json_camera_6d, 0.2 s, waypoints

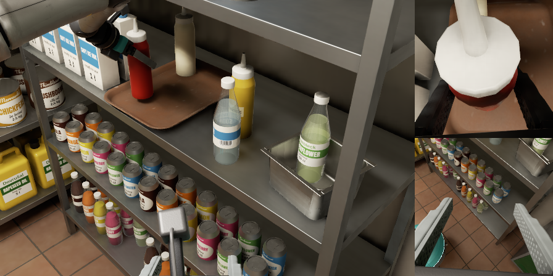R -16 152 552, 3 -1 100, 100 -2 -3, 80. L -176 -211 1258, 47 25 85, 76 37 -53, 60. Camera 693, 0 -81 -59
{"right": {"position": [-0.016, 0.152, 0.552], "rotation": [-0.017, -1.000, -0.014, 0.999, -0.016, -0.031], "gripper": 0.080}, "left": {"position": [-0.176, -0.211, 1.258], "rotation": [0.447, -0.895, 0.011, 0.760, 0.373, -0.533], "gripper": 0.060}}

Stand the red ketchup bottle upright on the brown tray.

{"right": {"position": [-0.016, 0.153, 0.551], "rotation": [-0.017, -1.000, -0.015, 0.999, -0.017, -0.031], "gripper": 0.080}, "left": {"position": [-0.176, -0.212, 1.256], "rotation": [0.448, -0.894, 0.011, 0.759, 0.374, -0.533], "gripper": 0.057}}
